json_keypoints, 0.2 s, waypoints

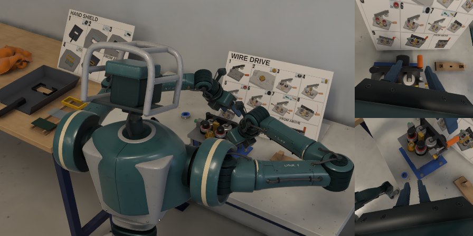R 408 -139 155, 31 48 -82, 84 -54 1, 20. L 588 -69 166, 48 -31 -82, -39 -91 12, 60. Base. Camera -995 -629 1268, 74 37 -56, 41 -91 -6
{"right": {"points": [370.5, -196.4, 253.7, 390.5, -128.3, 154.9, 424.5, -149.9, 155.1]}, "left": {"points": [530.7, -31.6, 264.6, 572.6, -105.4, 170.9, 603.9, -32.8, 161.5]}, "base": [0.0, 0.0, 0.000]}

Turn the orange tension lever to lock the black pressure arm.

{"right": {"points": [370.3, -196.6, 253.6, 390.4, -128.6, 154.7, 424.4, -150.2, 155.0]}, "left": {"points": [517.3, 6.3, 300.9, 551.1, -67.7, 204.1, 593.6, -0.5, 200.3]}, "base": [-0.2, 0.0, 0.000]}
